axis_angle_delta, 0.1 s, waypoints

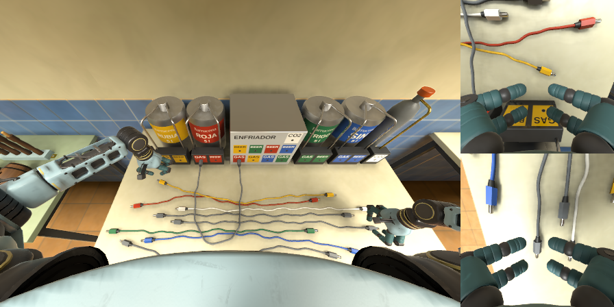R 222 -560 60, 0 1 -100, 100 -1 0, 27, tips 19 -21 109, 19 21 109, -19 21 109, -19 -21 109. L 434 310 113, 0 0 -100, 0 100 0, 26, tips 19 21 109, 19 -21 109, -19 -21 109, -19 21 109. Base. Head 0 56. Camera 123 -1 716, 56 0 -83, 0 -100 0

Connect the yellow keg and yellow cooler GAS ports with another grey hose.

right position: -0.4 -0.8 -0.4; rotation: -0.11 0.05 -0.99 1.4; gripper: 2.7; thumb: 0.0 0.0 0.0; index: 0.0 0.0 0.0; middle: 0.0 0.0 0.0; ring: 0.0 -0.1 0.0
left position: -0.1 0.3 -0.2; rotation: 0.98 -0.14 -0.13 0.1; gripper: 2.6; thumb: 0.0 0.0 0.0; index: 0.0 0.0 0.0; middle: 0.0 0.0 0.0; ring: 0.0 0.0 0.0
base: 0.0 0.0 0.0
head: -0.4 -0.8
